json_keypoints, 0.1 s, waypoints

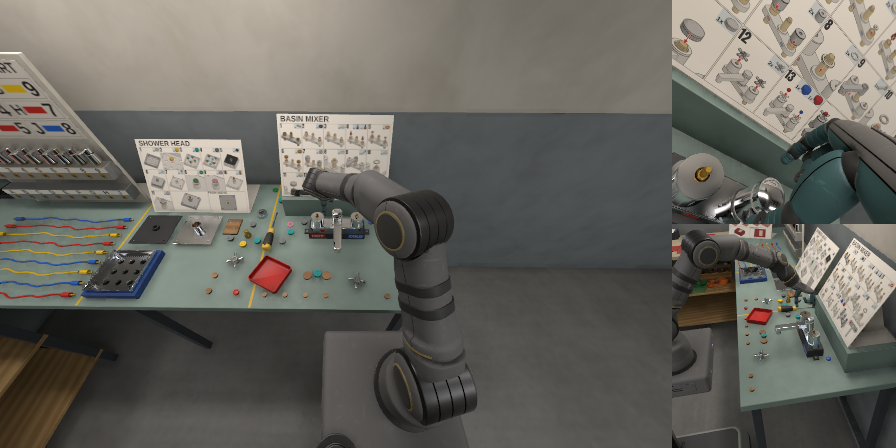R 571 184 967, 0 0 -100, 94 -33 0, 37, tips 13 6 105, 13 74 106, 5 37 63. Base. Head 0 50. Camera 17 159 1526, 64 0 -77, 0 -100 0
{"arm": {"points": [570.8, 183.6, 1087.4, 543.9, 193.1, 967.4, 597.9, 174.2, 967.5], "thumb": [12.7, 5.6, 104.6], "index": [12.7, 74.0, 105.9], "middle": [5.1, 36.8, 62.9]}, "base": [0.0, 0.0, 0.000], "head": [-0.001, 0.873]}

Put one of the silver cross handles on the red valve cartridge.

{"arm": {"points": [544.6, 253.6, 1075.8, 522.1, 254.8, 955.8, 567.6, 252.1, 955.9], "thumb": [12.7, 14.3, 104.5], "index": [12.7, 67.2, 105.4], "middle": [5.0, 37.2, 63.4]}, "base": [0.1, -0.8, 0.000], "head": [-0.005, 0.875]}
